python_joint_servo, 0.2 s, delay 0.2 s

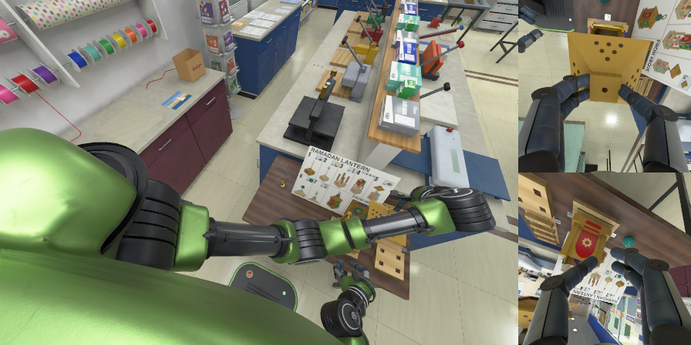R joints -40 -52 138 -66 -73 -54, 300 -231 204, 63 6 -77, -42 86 -28, 17, tips 0 -18 146, 12 16 147, -12 17 147. L joints -58 46 73 -33 -93 -132, 479 -302 354, 0 0 -100, 100 0 0, 34, tips 0 26 144, 12 -25 146, -12 -25 146. Torso joints 741. Base. Camera 96 27 934, 50 24 -83, 43 -90 0
right.servo_j([-0.692, -0.916, 2.402, -1.151, -1.280, -0.936])
right.gripper.move(0.017)
right.move_thumb(0.000, -0.018, 0.146)
right.move_index(0.012, 0.016, 0.147)
right.move_middle(-0.012, 0.017, 0.147)
left.servo_j([-1.009, 0.796, 1.272, -0.574, -1.629, -2.298])
left.gripper.move(0.034)
left.move_thumb(0.000, 0.026, 0.144)
left.move_index(0.012, -0.025, 0.146)
left.move_middle(-0.012, -0.025, 0.146)
torso.move(0.741)
base.move(0.000, 0.000, 0.000)

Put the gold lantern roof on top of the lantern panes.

right.servo_j([-0.694, -0.916, 2.402, -1.151, -1.282, -0.936])
right.gripper.move(0.018)
left.servo_j([-0.979, 0.741, 1.371, -0.553, -1.668, -2.360])
left.gripper.move(0.019)
left.move_thumb(0.000, 0.001, 0.135)
left.move_index(0.012, -0.003, 0.139)
left.move_middle(-0.012, -0.003, 0.138)
